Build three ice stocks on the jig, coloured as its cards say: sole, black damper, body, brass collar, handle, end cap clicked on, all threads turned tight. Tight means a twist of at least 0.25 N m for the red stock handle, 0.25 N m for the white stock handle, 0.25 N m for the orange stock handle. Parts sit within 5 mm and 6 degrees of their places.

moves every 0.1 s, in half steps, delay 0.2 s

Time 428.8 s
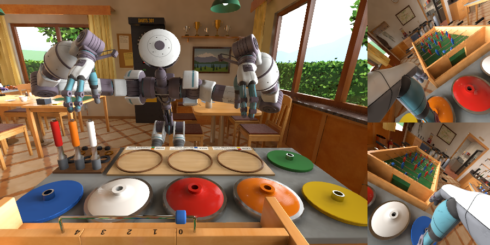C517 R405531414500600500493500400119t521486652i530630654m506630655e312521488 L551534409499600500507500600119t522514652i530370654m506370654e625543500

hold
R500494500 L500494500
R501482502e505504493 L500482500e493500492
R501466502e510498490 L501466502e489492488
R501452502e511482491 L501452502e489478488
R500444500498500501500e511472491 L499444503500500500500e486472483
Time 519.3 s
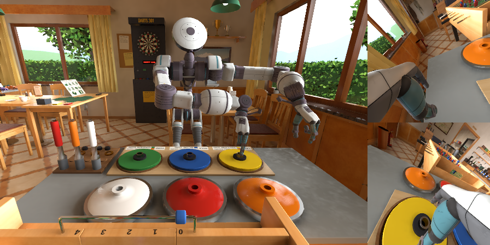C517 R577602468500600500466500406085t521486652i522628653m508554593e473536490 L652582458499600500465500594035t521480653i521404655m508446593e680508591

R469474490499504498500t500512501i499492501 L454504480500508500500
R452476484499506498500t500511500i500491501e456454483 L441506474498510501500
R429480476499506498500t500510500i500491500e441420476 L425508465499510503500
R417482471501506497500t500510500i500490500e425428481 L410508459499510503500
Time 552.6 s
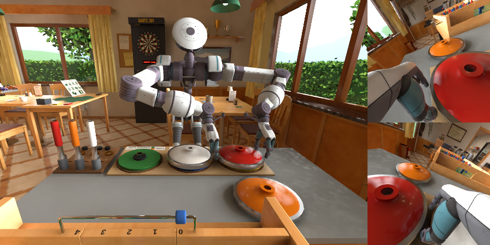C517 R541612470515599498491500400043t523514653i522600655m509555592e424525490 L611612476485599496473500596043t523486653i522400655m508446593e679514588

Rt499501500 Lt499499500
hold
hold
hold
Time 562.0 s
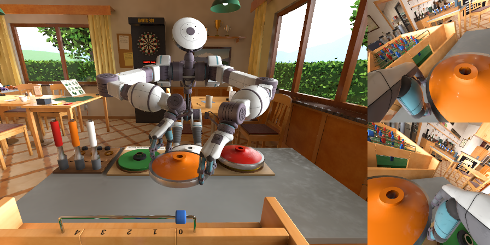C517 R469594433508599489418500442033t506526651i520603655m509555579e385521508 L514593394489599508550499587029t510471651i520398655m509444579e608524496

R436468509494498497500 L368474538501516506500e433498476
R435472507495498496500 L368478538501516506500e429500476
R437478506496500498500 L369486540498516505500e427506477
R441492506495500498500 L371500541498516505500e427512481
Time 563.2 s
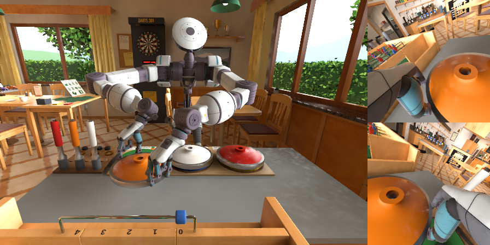C517 R433602442506599489412500452033t506526651i520603655m509555579e364522528 L474600398490599509560499580029t510471651i520398655m509444579e581530489

hold
hold
hold
R521474493 L462484542
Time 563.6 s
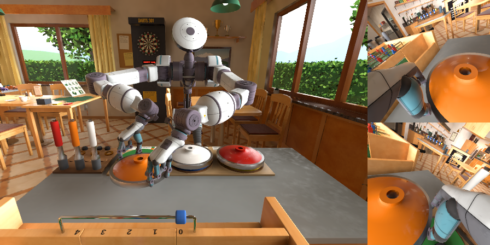C517 R433602443506599489412500453033t506526651i520603655m509555579e364522528 L473600398490599509560499580029t510471651i520398655m509444579e580530489

R519474505 L456484557
R514474524 L451484576
R512472537 L447484590e517496502
R505474553 L443484606e520496503
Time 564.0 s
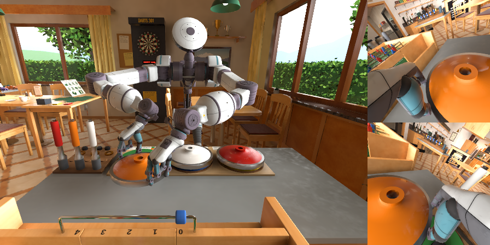C517 R432602447506599489412500453033t506526651i520603655m509555579e362522530 L472600402490599509560499580029t510471651i520398655m509444579e583530490

R502476564 L440484617e521498504
R499478572 L439486624e519502505
R500480573 L440486626e516504505
R499480572 L441486623e512508505
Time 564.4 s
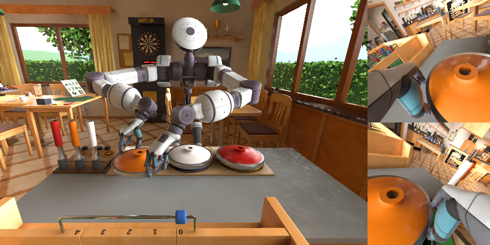C517 R428602463506599489412500453033t506526651i520603655m509555579e355521540 L468601418490599509560499580029t509470651i520398655m509444579e589529491

R498482570 L443488622e506510503
R499482567 L444490619e502510503
R500486564 L446492616e499512503
R502488552 L451494604e495514503
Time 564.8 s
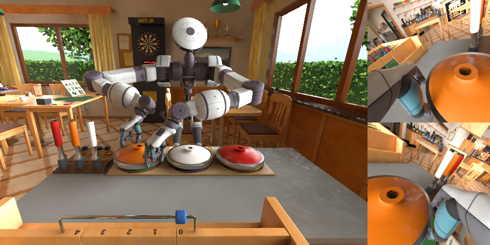C517 R423603481506599489412500453032t506527651i520604655m509555579e348520553 L463601436490599509560499580029t509470651i520398655m509444579e592531492

R506492535 L455498590e492516502
R514498513 L461504566e491512500
R519504494 L467508547e488514500
R523502480 L471508535e488512500
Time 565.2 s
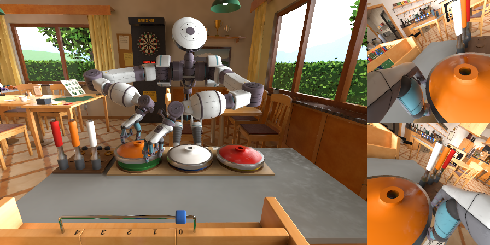C517 R420605493506599489412500453032t506527651i520604655m509555579e344519561 L459604448490599509560499580029t509470651i520398655m509444579e592533493

R521496477 L469502531
R522490478 L470496533
R523488480 L470492536
R523488480 L471492535
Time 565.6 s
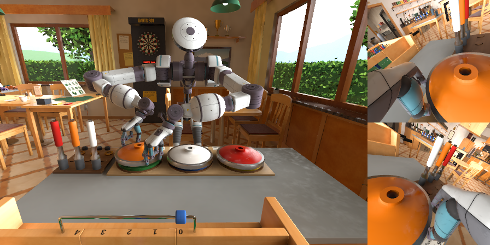C517 R420609493506599489412500453032t506527651i520604655m509555579e344521561 L459608448490599509560499580029t509470651i520398655m509444579e592535493

R522488478 L470494533
R522486478
hold
hold
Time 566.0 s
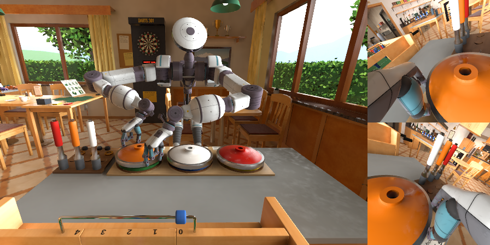C517 R420610493506599489412500453032t506527651i520604655m509555579e344521560 L459609448490599509560499580029t509470651i520398655m509444579e592537494

hold
R522486478 L470490533
R522492478 L470498533
R520496482 L473502529
R516494484t512509500m500501500 L475500525t511494500i503521498
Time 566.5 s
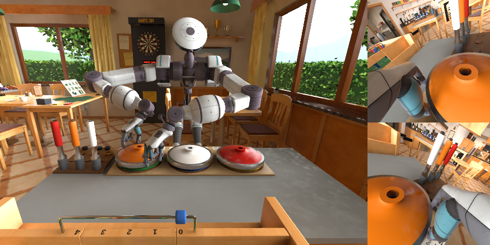C517 R420612493506599489412500453032t506527651i520604655m509555579e345522560 L459610448490599509560499580029t509470651i520398655m509444579e592537494

R509492492t511505501i502483499m500500503 L483496519t510499501i502517499m500501503
R503492501t510496501i502491500m500498508 L493494508t509507501i502508499m500500507
R496492509t508491501i501496500m500499508 L502494496t508512502i501502500m500501512
R488492516t509491501i501498500m500500508 L513494486t508512502m500501510
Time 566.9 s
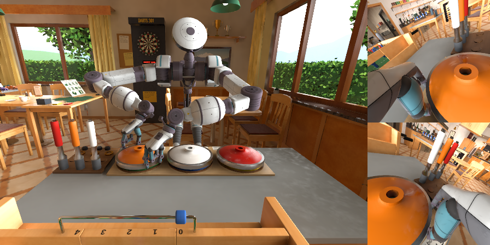C517 R420613494507599488412500452033t508525651i520602655m509554583e344522562 L459612448489599510561499579030t511473652i520399655m509445582e592538494

R486492520t511492502i501499500m500501507 L517494481t510511501m500500506e513486499
R487492517t511495501m500500505 L519492480t509507500
R492484509t505499501 L511482487t503501500
R495468503t500501500 L503468494t499498500
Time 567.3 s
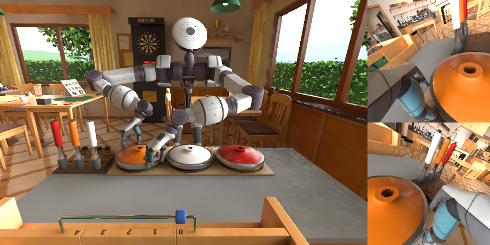C517 R417611497507599487413500450043t521514653i521600655m509554592e342520568 L462611445488599510563500577043t522486653i521400655m509446592e594536494

R500434500 L499434498
R500410500 L500410500e508450491
R500418500 L502416499e508450491
R501448502500500500500 L500448500
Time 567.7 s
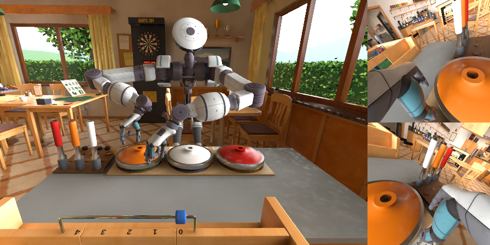C517 R417600497508599486413500450042t521515653i521600655m509554593e340516572 L463599444487599510564500577041t521485653i521400655m509445593e596530493

R500478500 L500480500
L499492498
hold
hold
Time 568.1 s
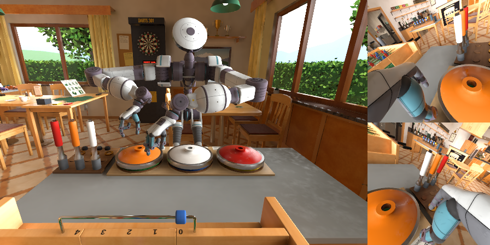C517 R417593497508599486413500450041t521515653i521600655m509554593e339514573 L463592444488599510564500577041t521485653i521400655m509445593e597526492

B499500500
B490499500
B476498500
B464497499
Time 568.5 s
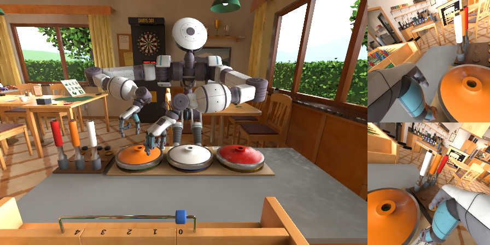C517 R417593498508599487413500450041t521515653i521600655m509554593e339514574 L463593444488599510564500577041t521485653i521400655m509445593e596526493

B461497499
B470498499
hold
hold
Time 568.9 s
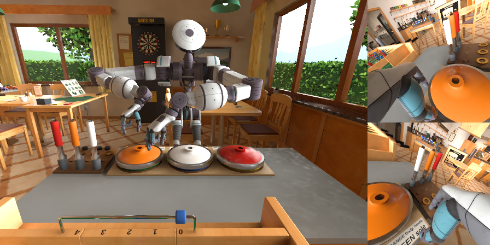C517 R415592514508599486413500450041t521515653i521600655m509554593e338514589 L461591461488599509564501577041t521484653i521400655m509445593e595526507

hold
hold
hold
hold
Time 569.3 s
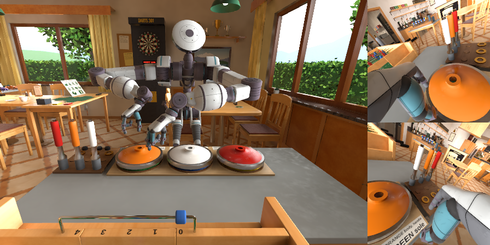C517 R416594512508599487413500450041t521515653i522600655m509554593e338514588 L461593458488599510564500577041t521484653i521400655m509445593e595526507

hold
hold
hold
hold
